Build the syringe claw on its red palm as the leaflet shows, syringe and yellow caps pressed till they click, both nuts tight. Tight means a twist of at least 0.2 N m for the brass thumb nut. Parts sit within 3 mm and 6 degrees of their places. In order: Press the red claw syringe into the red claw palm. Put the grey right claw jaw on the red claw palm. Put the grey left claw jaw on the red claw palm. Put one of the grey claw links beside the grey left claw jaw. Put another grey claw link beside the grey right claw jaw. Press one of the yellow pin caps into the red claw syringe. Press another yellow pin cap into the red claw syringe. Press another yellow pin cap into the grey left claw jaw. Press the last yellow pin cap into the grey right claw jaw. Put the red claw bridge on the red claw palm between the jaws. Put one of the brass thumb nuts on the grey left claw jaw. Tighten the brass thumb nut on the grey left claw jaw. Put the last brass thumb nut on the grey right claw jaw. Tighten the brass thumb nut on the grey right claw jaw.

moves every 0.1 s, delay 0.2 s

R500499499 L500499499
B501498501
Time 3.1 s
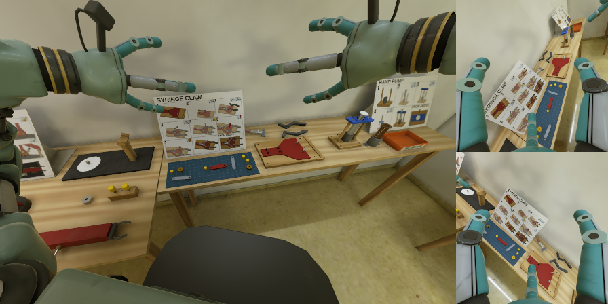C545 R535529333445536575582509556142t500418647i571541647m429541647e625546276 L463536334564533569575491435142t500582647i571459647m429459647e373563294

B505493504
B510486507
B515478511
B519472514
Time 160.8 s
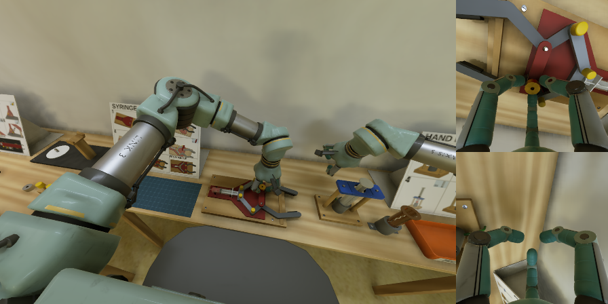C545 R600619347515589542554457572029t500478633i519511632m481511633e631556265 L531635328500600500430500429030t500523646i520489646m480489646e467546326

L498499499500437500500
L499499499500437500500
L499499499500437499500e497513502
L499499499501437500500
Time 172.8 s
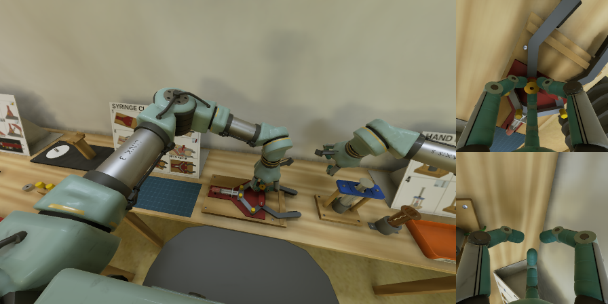C545 R600619347515589542554457572029t500478633i519511632m481511633e632556265 L531635328500600500562500422019t500517645i515491645m485492645e465551327

L499498499500563500500i479514486m523509486
L499498499500563500500
L499498499500564500500t500488494i484511490m518507490
L499498499500564500500t500496498i494503497m506503497
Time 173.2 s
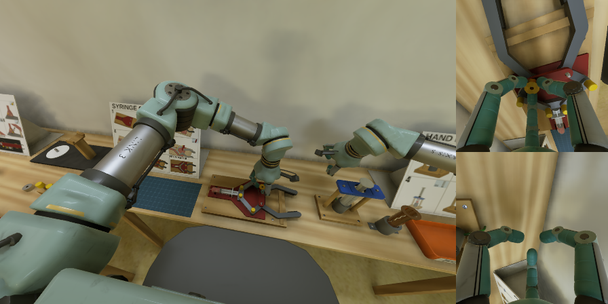C545 R600619347515589542554457572029t500478633i519511632m481511633e632556265 L531635328500600500484500401019t500517645i515492645m485491645e466547326

L500498499500560500500t500501500i500499500m499500500
L499498499500540500500t500502500i501499500m498499500
L499498499500518500500t500503500i503499500m498498500
hold
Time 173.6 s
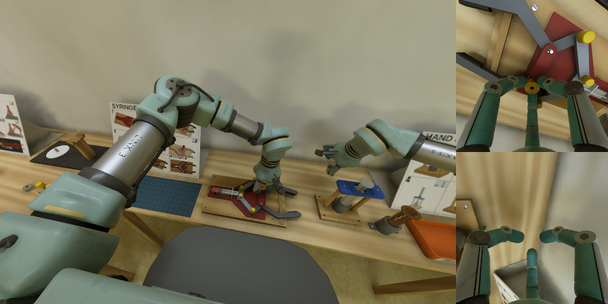C545 R600619347515589542554457572029t500478633i519511632m481511633e632556265 L531635328500600500422500438023t500520645i516490646m482491646e467545326

hold
Li502499500m498499500
L499499499500487500500t500501501i502499501
L499499499500465500500t500502501i502498501m498499501
L499499499500447500500t500502501i502499501m499499501e498511502
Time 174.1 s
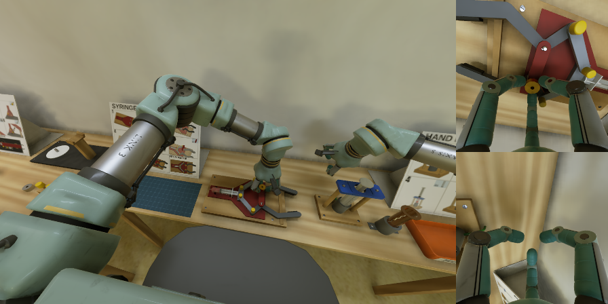C545 R600619347515589542554457572029t500478633i519511632m481511633e632556265 L531635328500600500420500440027t500522645i519489646m481489646e467545326

L498499499500439500500
L498499499500437500500t500501500
L499499499500437500500
L499498499500437500500t500501500
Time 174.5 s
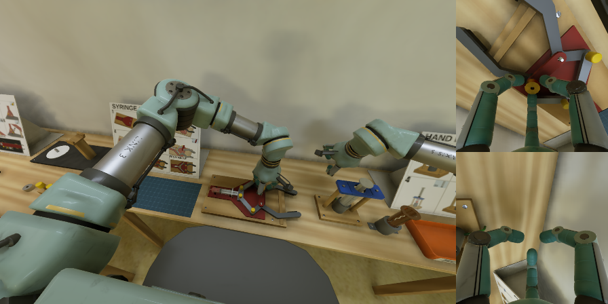C545 R600619347515589542554457572029t500478633i519511632m481511633e631556265 L531635328500600500475500403031t500523646i520488647m479488647e466548327

L499498499501437500500
L499498499501437499500
L498499499501437499500
L498499499500436500500
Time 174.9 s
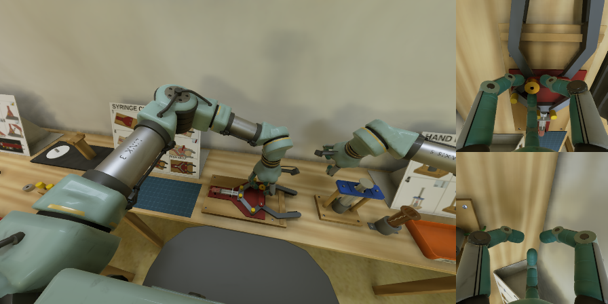C545 R600619347515589542554457572029t500478633i519511632m481511633e631556265 L531635328499600500555500416032t500524646i521488647m479488647e465551327

L499499499500436500500
L500499499500437500500
L499499499500437500500
L499498499500437500500e496515500
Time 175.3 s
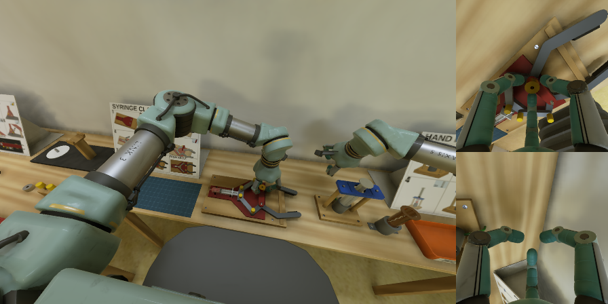C545 R600619347515589542554457572029t500478633i519511632m481511633e632556265 L531635328500600500599500485032t500524646i521488647m479488647e464555327

L498499499500437500500
L499499499501437500500
L499499499501437500500
L499498499501437500500
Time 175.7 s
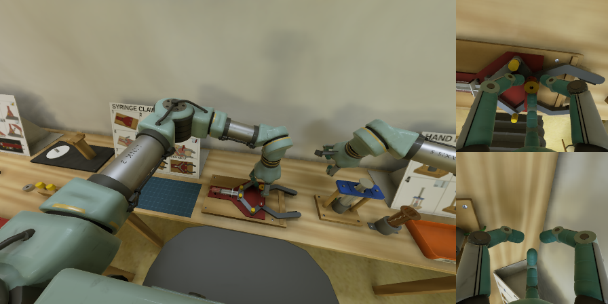C545 R600619347515589542554457572029t500478633i519511632m481511633e632556265 L531635328500600500578500562032t500524646i521488647m479488647e462560328

L499498499500437500500
L499499499500437500500
L499499499500436500500e499521498
L499499499500436500500
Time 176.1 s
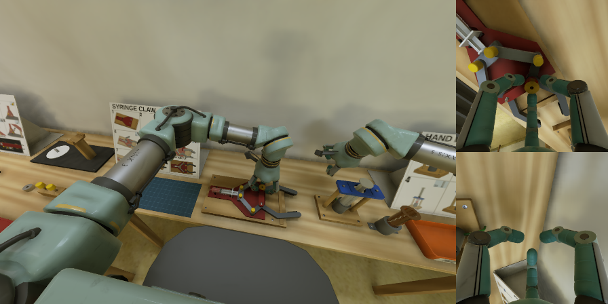C545 R600619347515589542554457572029t500478633i519511632m481511633e632556265 L531635329500600500507500600032t500524646i521488647m479488647e461565328

L499499499500437500500
L499499499501437500500
L499499499501437500500
L499499499500437500500t500496500i495502500m505503500
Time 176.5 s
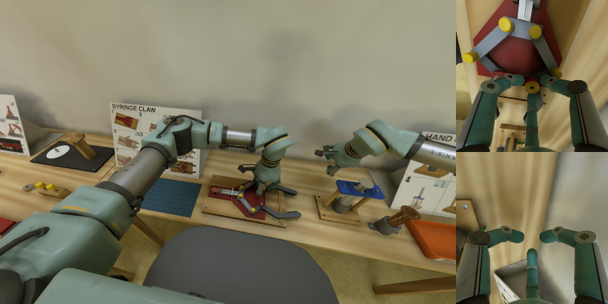C545 R600619347515589542554457572029t500478633i519511632m481511633e632556265 L531635329500600500430500572032t500524646i521488647m479488647e461572327

L499499499500437500500
L499498499500449500500t500496500i495502500
L499498499501472500500t500499500i498501499m502501499
Lt500494498i492505496m509505496
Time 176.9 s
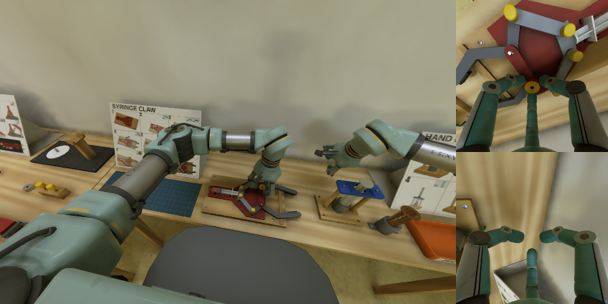C545 R600619347515589542554457572029t500478633i519511632m481511633e632556265 L531635329500600500400500497024t500521646i517490647m483490647e461579325

L499499499500499500500t500488495i485509492m515509492
Lt500490495i487507493m513507493
Lt500490495i486507492m514508492
L499498499500504499500i486507493
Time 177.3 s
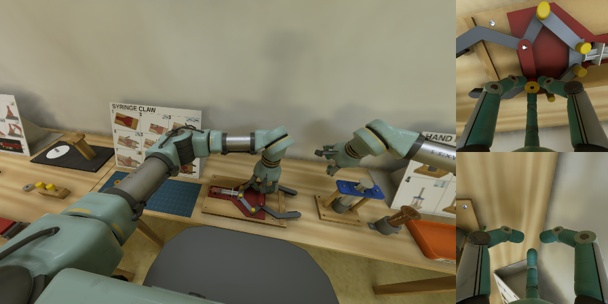C545 R600619347515589542554457572029t500478633i519511632m481511633e632556265 L531635329499600500402499482020t500519646i516492646m485492646e461579325

L499498499500523499500
L498498499500545500500t500489495i485507492m515508492
L499498499500559500500i485508492
L499498499500562500500
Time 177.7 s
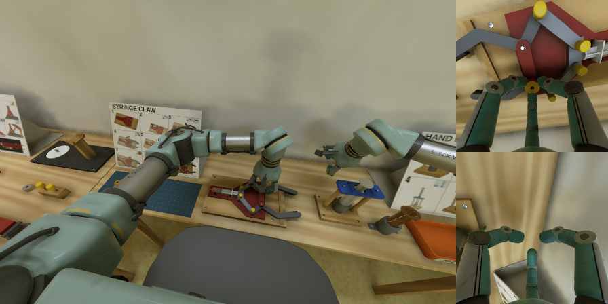C545 R600619347515589542554457572029t500478633i519511632m481511633e632556265 L531635328500600500400500500020t500519646i515491646m485493646e461577326

L499498499500563500500t500488494i484511490m518508490
L498498499500563500500t500486493i482512488m521508488
L499498499500563500500t500484492i480514487m523509487
L499498499500563500500
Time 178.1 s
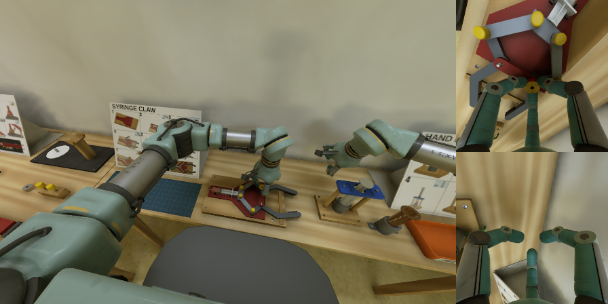C545 R600619347515589542554457572029t500478633i519511632m481511633e632556265 L531635328500600500432500573019t500518645i514490646m484493646e461570327

L499498499500563500500i480514486m524509486
L499498499500563500500m523509486e502489500
L499498499500563500500
L499498500500564500500
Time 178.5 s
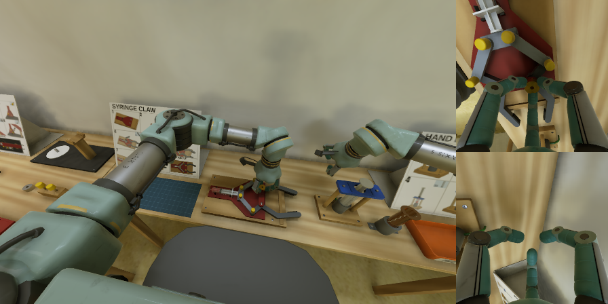C545 R600619347515589542554457572029t500478633i519511632m481511633e632556265 L531635328499600500507500600019t500518645i514491646m485493646e462564328

L499498500500564500500
L499498500500563500500i480514487m523508487
L499498500500563500500
L499498500500563500500
